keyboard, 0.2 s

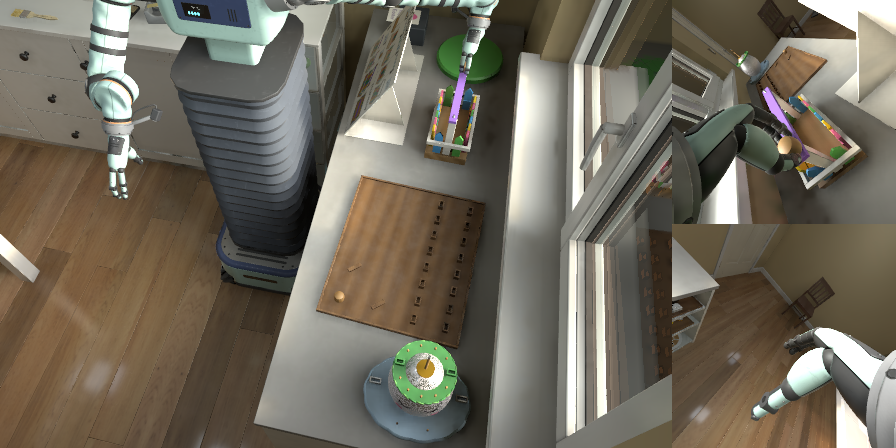R -503 1039 766, 0 100 0, -22 0 -98, 81, tips 13 -10 103, 18 89 104, 3 90 105. L 352 1200 1281, 0 100 0, 25 0 97, 23, tips 12 -22 104, 18 -57 105, 3 -58 105. Base. Camera 1405, -2 85 52, 100 3 0

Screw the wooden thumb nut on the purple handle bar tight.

L> q2 x14 thumb 2 9 2 index 0 -6 2 middle 0 -2 1
